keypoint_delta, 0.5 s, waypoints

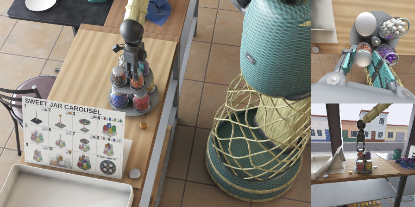R -116 1329 1158, 0 100 0, 46 0 89, 43. Base. Camera 2388, -2 80 60, 100 3 0

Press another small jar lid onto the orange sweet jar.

R501507500493500487506500512 B500500500
